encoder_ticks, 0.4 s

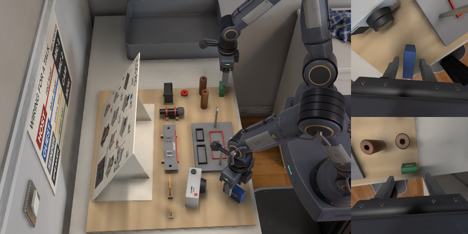R joints 19 14 -1 119 -28 43 4, 352 -341 111, 0 0 -100, -6 -100 0, 70. L joints -21 36 -6 121 -33 33 -1, 373 114 60, 2 2 -100, -72 -69 -2, 46. Torso joints 513. Base. Camera 596 826 1263, -3 -64 -77, -100 5 0
2261,2209,2033,3404,1729,2539,2091,70,1804,2457,1981,3425,1678,2419,2037,46,513,0,0,2048

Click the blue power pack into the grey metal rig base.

2261,2209,2033,3404,1729,2539,2091,70,1834,2462,1986,3418,1683,2415,2009,46,513,0,0,2048
